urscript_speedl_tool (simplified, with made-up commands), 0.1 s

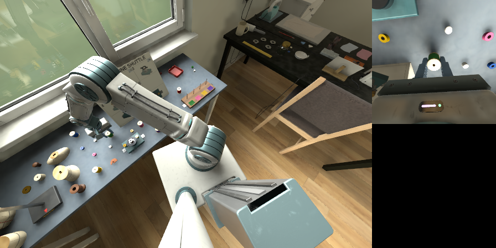R -481 725 273, -1 100 0, -74 0 -67, 30. Base. Camera 764, 0 90 43, 100 0 0

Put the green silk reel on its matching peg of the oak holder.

speedl(in_tool([0.042, -0.207, -0.066, 0.00, 0.00, 0.00]), a=5)
rq_move(210)
set_base([0.000, 0.000, 0.00])
